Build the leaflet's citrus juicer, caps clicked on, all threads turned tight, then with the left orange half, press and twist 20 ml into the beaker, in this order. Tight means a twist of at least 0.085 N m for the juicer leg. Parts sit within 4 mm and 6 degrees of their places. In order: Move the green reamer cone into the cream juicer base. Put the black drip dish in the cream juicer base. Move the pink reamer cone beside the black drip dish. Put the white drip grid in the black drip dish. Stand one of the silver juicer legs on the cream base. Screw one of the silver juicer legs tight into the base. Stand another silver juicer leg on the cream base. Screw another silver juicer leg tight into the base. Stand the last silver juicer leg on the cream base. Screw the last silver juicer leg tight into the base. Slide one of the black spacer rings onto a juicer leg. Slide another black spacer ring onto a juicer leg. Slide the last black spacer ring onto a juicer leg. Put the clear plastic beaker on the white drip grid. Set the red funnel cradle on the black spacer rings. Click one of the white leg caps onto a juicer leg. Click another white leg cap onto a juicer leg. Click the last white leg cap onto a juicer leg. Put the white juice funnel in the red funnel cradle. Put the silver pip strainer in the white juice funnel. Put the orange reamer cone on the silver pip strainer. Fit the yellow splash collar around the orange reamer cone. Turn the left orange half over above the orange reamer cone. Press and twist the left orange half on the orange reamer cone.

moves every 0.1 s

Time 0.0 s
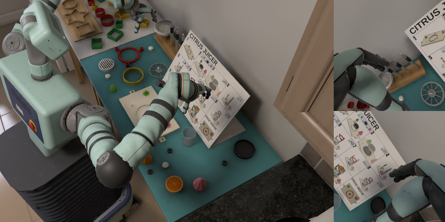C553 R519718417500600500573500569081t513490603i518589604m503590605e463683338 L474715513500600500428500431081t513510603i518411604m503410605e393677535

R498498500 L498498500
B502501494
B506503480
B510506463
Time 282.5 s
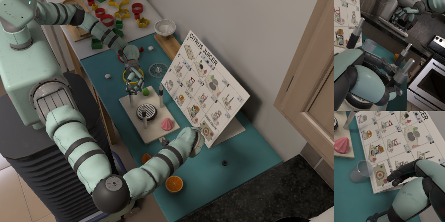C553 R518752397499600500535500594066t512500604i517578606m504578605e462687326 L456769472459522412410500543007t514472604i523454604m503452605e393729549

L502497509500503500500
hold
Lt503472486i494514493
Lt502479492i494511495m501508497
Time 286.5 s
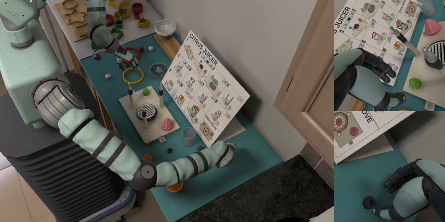C553 R553787402500600500565500576032t513517604i517561605m504561605e477721353 L453755493500600500400500510028t513481604i518441605m503441605e419653538

L492509551500505500500e463509541
L492509549500506500500e456514543
L492512548500505500500e454522540
L493515544500504500500e461522530
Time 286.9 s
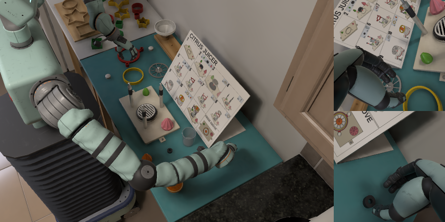C553 R553787402500600500565500576032t513517604i517561605m504561605e477721353 L450760514500600500402500517028t513481604i518441605m503441605e400659557

L495520529500503500500e481522516
L497521513
L499513503
hold
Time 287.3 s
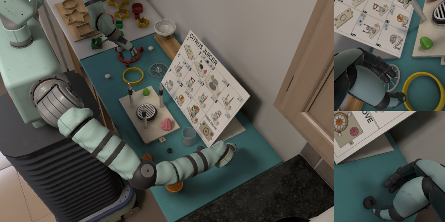C553 R553787402500600500565500576032t513517604i517561605m504561605e477721353 L450768520499600499402499519028t513481604i518441605m503441605e395668561

hold
hold
hold
hold
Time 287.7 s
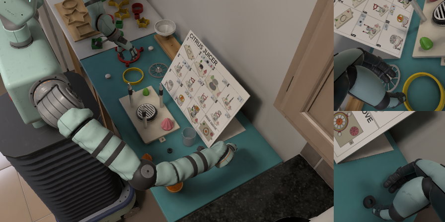C553 R553787402500600500565500576032t513517604i517561605m504561605e477721353 L450767520500600500402500519028t513481604i518441605m503441605e395668561

R499498501
R500498501
hold
hold
hold
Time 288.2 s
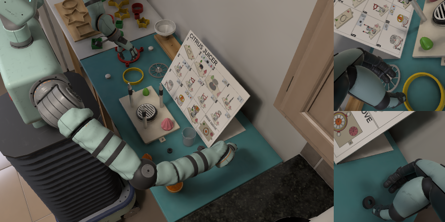C553 R553787402500600500565500576032t513517604i517561605m504561605e477721353 L450767520500600500402500519028t513481604i518441605m503441605e395668561

R499506500
R499513500
R498515501
R498513500
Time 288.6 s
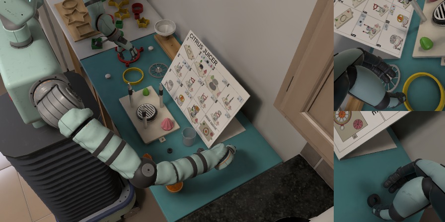C553 R553792402500600500565500576032t513517604i517561605m504561605e477723356 L450767520500600500402500519028t513481604i518441605m503441605e395668561

R499512500
R499510500
R498505500
hold
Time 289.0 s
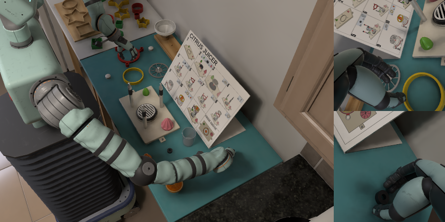C553 R553797402500600500565500576032t513517604i517561605m504561605e477726358 L450767520500600500402500519028t513481604i518441605m503441605e395668561

hold
R499498500t500503500i500498500m500497500
Rt500508500i500492500m500495500
Rt500505500m500495500
Rt500504500i500495500m500495500
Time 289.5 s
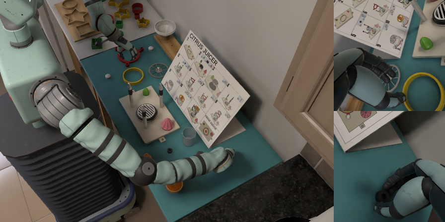C553 R553797402500600500565500576021t513522604i517555605m504557605e477726359 L450767520500600500402500519028t513481604i518441605m503441605e395668561

Rt500504500i500496500m500495500
hold
Rt500501500m499500500
Rt501506498i500495498m500499499
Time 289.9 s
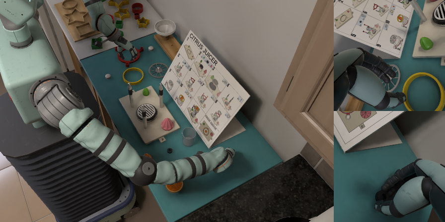C553 R553797402500600500565500576018t513523605i518554606m504553605e477726359 L450767520500600500402500519028t513481604i518441605m503441605e395668561

Rt501511496i500492497m500497498
Rt501512496i500492497
R499497501t501510497m500497499
R499489501t501508498i499494498
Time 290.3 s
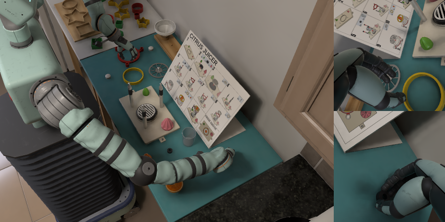C553 R553797402500600500565500576015t513525604i518552605m503553605e477726358 L450767520500600500402500519028t513481604i518441605m503441605e395668561

R496480501501499499500
R485474506501495499500
R473470513500490500500t501509498i500493498
R465469517500488501500t501511497i500492498
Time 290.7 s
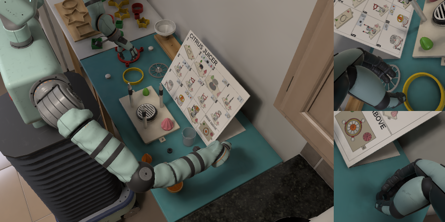C553 R548787405501600500560500580015t513525604i518552605m503553605e475721350 L450767520500600500402500519028t513481604i518441605m503441605e395668561

R462469518500487501500t502512497m500496499
R461470519501486501500
R461470520501485501500t502512497i499491498
R461471520500485501500i499491497
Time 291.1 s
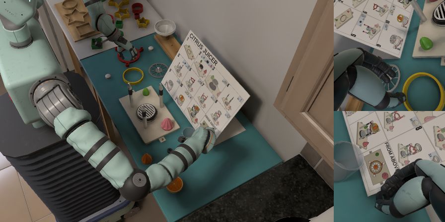C553 R531775413501600500542500591014t513525604i518552605m503552605e473713342 L450767520500600500402500519028t513481604i518441605m503441605e395668561

R460472520500485501500
R459474520501485501500
R458476520501485501500
R457477521500485501500
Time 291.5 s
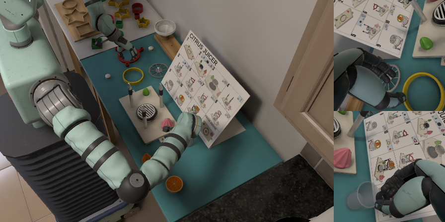C553 R514764422501600500521500598014t513525604i518552605m503552605e472707338 L450767520500600500402500519028t513481604i518441605m503441605e395668561

R457479521500484501500
R457480522500484501500
R457482522500484501500
R456483522501483500500
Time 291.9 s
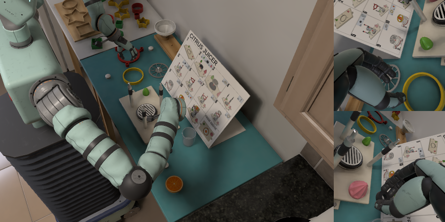C553 R496756431501600500498500600014t513525604i518552605m503552605e474705340 L450767520500600500402500519028t513481604i518441605m503441605e395668561

R455484523501483500500
R455486522500484501500
R458488521500485501500
R468494517500488501500
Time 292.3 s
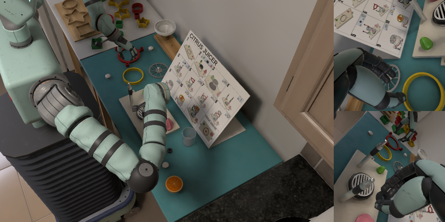C553 R477750441501600500474500597014t513525604i518552605m503552605e479707346 L450767520500600500402500519028t513481604i518441605m503441605e395668561

R479501511500492501500
R489502504t500511497i500493498m500497499
R496500501501499500500t500509497i500494498m500498499
hold
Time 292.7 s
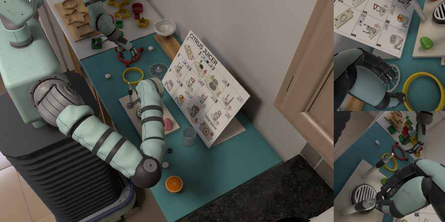C553 R472751444500600500467500595015t512525604i518552605m503552605e480709350 L450767520500600500402500519028t513481604i518441605m503441605e395668561

Rt501509498
hold
hold
hold
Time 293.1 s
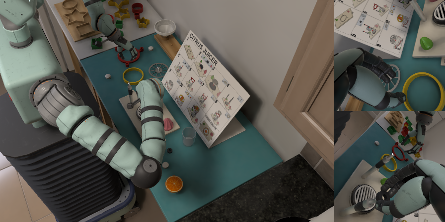C553 R472751444500600501467499595015t512525604i518552605m503552605e480710350 L450767520500600500402500519028t513481604i518441605m503441605e395668561

R499499499
hold
hold
hold
R499500500498500500500
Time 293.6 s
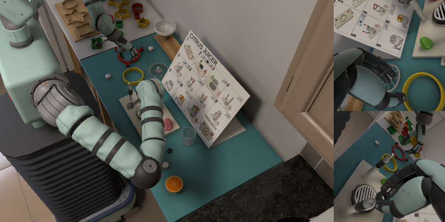C553 R472751443500600500467500595015t512525604i518552605m503552605e480710349 L450767520500600500402500519028t513481604i518441605m503441605e395668561

R499502500
R499504500499500501500
R499506499
R499508499
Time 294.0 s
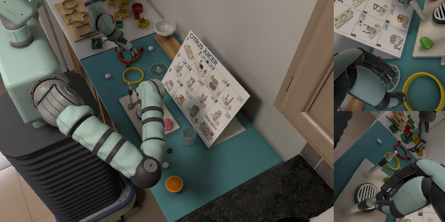C553 R472754443499600498467501595015t512525604i518552605m503552605e480711350 L450768520500600500402500519028t513481604i518441605m503441605e395668561

R498509500
R499511500t503509497
R499511500
R499506500
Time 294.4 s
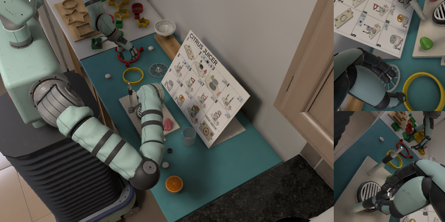C553 R471759443499600499467501595015t513525604i518552605m503552605e479714350 L450767520500600500402500519028t513481604i518441605m503441605e395668561

R499501499
hold
hold
Rt500507499i499495499
Rt500502500i500498500m500499500
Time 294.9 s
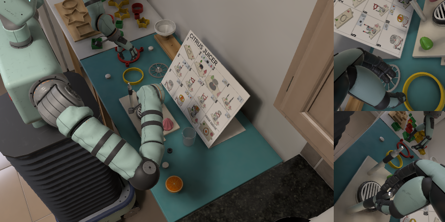C553 R471759443499600499467501595015t513525604i518552605m503552605e479714350 L450767520500600500402500519028t513481604i518441605m503441605e395668561

Rt500499500i500501500m500501500
Rm500502500
Rt500498500i500502500m500502500
Rt500498500i500502500m500503500
R499499500t500494500i500507500m500506500
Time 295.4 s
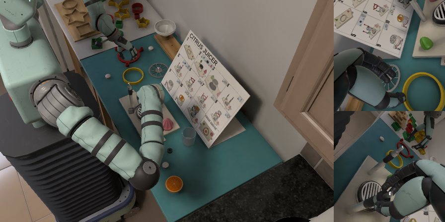C553 R472759443499600498467501595021t513522604i518555606m503555605e479714350 L450767520500600500402500519028t513481604i518441605m503441605e395668561

Rt500495500i500507500m500506500
Rm500505500
hold
R499497500
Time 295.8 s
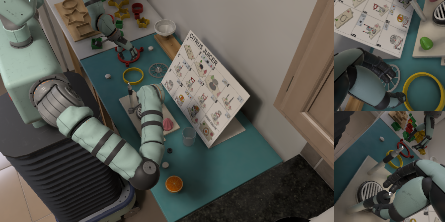C553 R471759443499600498467501595031t513518604i518561606m503561605e479714350 L450767520500600500402500519028t513481604i518441605m503441605e395668561

R499487500
R502479499500501499500
R515485499500506499500
R529498498500512500500
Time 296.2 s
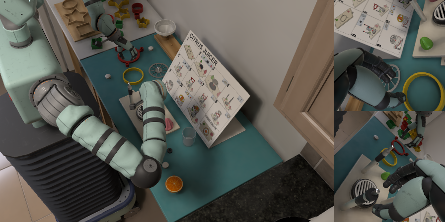C553 R476754443500600498474501596032t513517604i518561606m503561605e480710350 L450767520500600500402500519028t513481604i518441605m503441605e395668561

R535514494500515500500e494507494
R535527489500517500500
R530532483501518499500
R525532478501518499500
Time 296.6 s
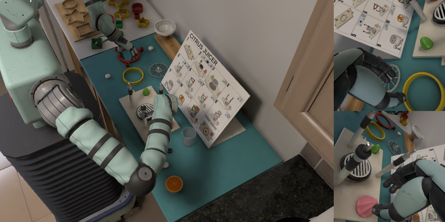C553 R491766438499600499499501600032t513517604i518561606m503561605e476714346 L450767520500600500402500519028t513481604i518441605m503441605e395668561

R520533473500518499500
R515533469500518499500
R510532465500517499500
R507530464500516499500
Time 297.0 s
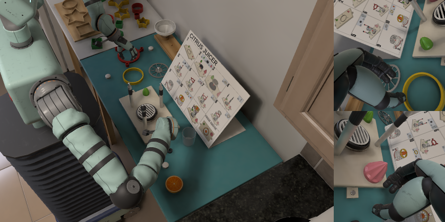C553 R497780424499600500525501597032t513517604i518561606m503561605e467716337 L450767520500600500402500519028t513481604i518441605m503441605e395668561

R503525471500513499500
R500518480500508499500
R499509490499504499500
R499502497
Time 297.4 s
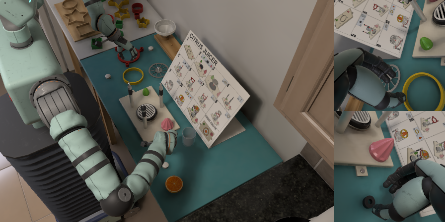C553 R498787416500600500535501594032t513517604i518561606m503561605e461718333 L450767520500600500402500519028t513481604i518441605m503441605e395668561

hold
hold
R499506501
R499513501501500500500
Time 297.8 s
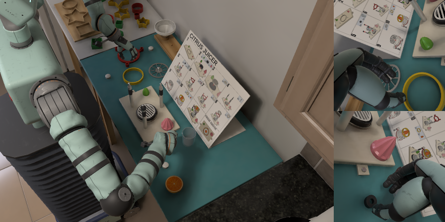C553 R498790416500600500535501594032t513517604i518561606m503561605e460719333 L450767520500600500402500519028t513481604i518441605m503441605e395668561

R499515500
R498514500
R499513500500500499500
R499510500
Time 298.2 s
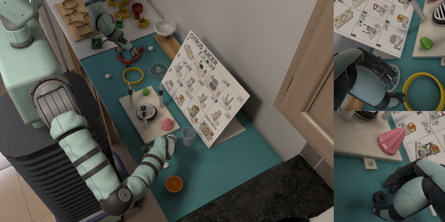C553 R498796416500600500535500594032t513517604i518561606m503561605e459723335 L450767520500600500402500519028t513481604i518441605m503441605e395668561

R499505500
hold
R499499500
Rt500503500i500496499m501498500
Rt500505500i500494500m501492501
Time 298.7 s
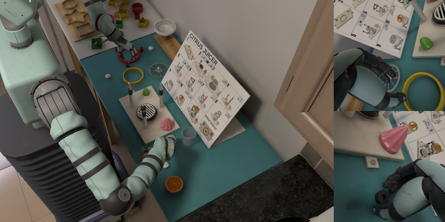C553 R498797417500600500535500594030t513518604i518559605m503560605e459724336 L450767520500600500402500519028t513481604i518441605m503441605e395668561

Rm500491500
Rt500505500i500496500m500495500
Rt500504500i500495500m500496500
Rt500504500m500498500
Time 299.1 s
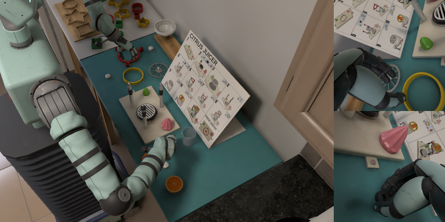C553 R498797416500600500535500594019t513522605i518554605m504553605e459724336 L450767520500600500402500519028t513481604i518441605m503441605e395668561

Rt500505500
Rt500503499
Rt500508498i499495498m500498499
Rt501512496i499491497m500496498
R499497500t501513496
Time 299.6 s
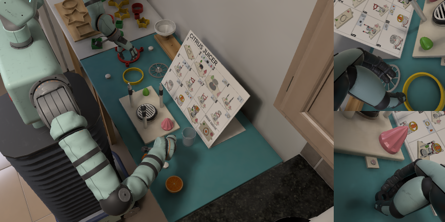C553 R498797417500600500535500594015t513524604i518552605m503551605e459724336 L450767520500600500402500519028t513481604i518441605m503441605e395668561

R499489500t501513496i500490497m500496499
R499478500e501491495
R497464502e503485492
R494454505500501500500
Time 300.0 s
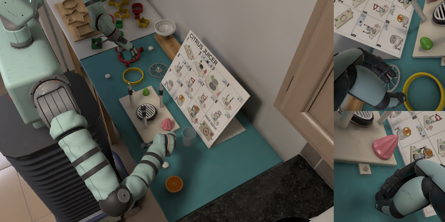C553 R498788417501600500535500594014t512525604i518552605m503551605e460720333 L450767520500600500402500519028t513481604i518441605m503441605e395668561

R490451511500502500500
R487450516500503501500
R483453521500504501500
R479457525500504500500
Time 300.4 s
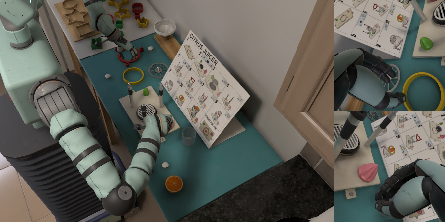C553 R493767423500600500540500592014t512525604i518552605m503551605e464712332 L450767520500600500402500519028t513481604i518441605m503441605e395668561

R477459528500505500500
R476462530501505501500
R474466533501505501500
R473471534500506500500e525520542
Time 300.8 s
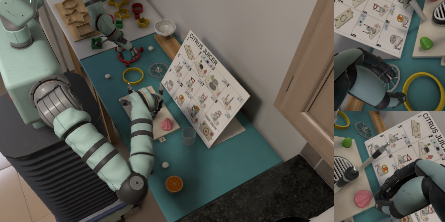C553 R482751437500600500547500588014t512525604i518552605m503551605e473715342 L450767520500600500402500519028t513481604i518441605m503441605e395668561

R476480530500505500500e507546549
R481488524500504500500e474582560
R484492519500504500500e448593574
R484494518500504500500t503512497e445571576
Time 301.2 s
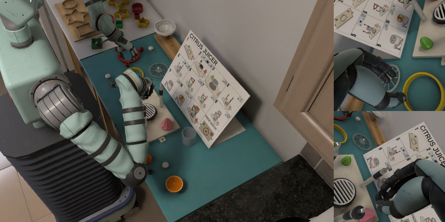C553 R474745448500600501553499585014t512525604i518552605m503551605e465744368 L450768520500600500402500519028t513481604i518441605m503441605e395668561

R478497526499505500500e465536565
R472500536499507499500e484513554
R469504540499508499500
R469509539500507500500e497500536
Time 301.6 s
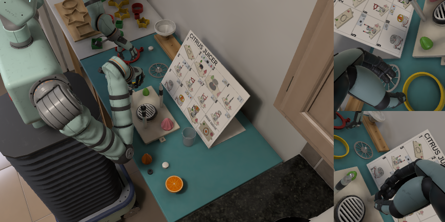C553 R463745463500600500561500579014t514525604i518552605m503550605e454754393 L450768520500600499402500519028t513481604i518441605m503441605e395668561

R476513530500505500500e504496519
R484515518500503500500e504497506
R492509507501502501500t501511497i499491497
R497503500
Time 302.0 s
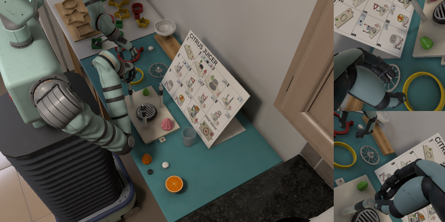C553 R455751473500600500565500576014t514524604i518552605m503550605e454753399 L450768520500600499402500519028t513481604i518441605m503441605e395668561

hold
R500499499
hold
R501500499501500500500
